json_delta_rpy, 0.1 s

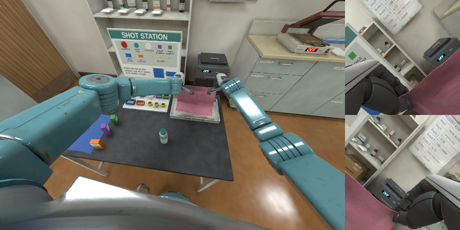R 738 -113 174, 44 4 -90, 89 8 44, 0, tips 14 42 125, 21 51 126, 4 49 125. L 715 104 166, 44 4 -90, -89 -8 -44, 0, tips 15 -39 125, 22 -50 126, 4 -46 125. Base. Camera 125 17 609, 61 14 -78, 22 -98 0

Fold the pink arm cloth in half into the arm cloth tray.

{"right": {"position": {"x": 2.6, "y": 0.0, "z": -7.7}, "rotation": {"roll": 0.0, "pitch": -0.4, "yaw": 0.0}}, "left": {"position": {"x": 4.6, "y": 0.0, "z": -8.4}, "rotation": {"roll": -0.2, "pitch": -0.4, "yaw": 0.0}}}
